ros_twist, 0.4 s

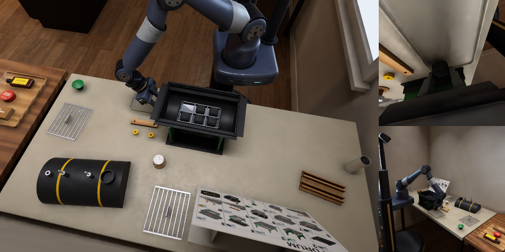R 269 -355 805, 9 52 -85, -98 17 0, 37. Base. Camera 818 -218 1630, -47 0 -88, -3 100 1

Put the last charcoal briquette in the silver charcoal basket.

twist: {linear: {x: -0.010, y: -0.062, z: 0.099}, angular: {x: 0.00, y: 0.00, z: 0.01}}
gripper: {position: 0.000}
cmd_vel: {linear: {x: 0.000, y: 0.000}, angular: {z: 0.000}}
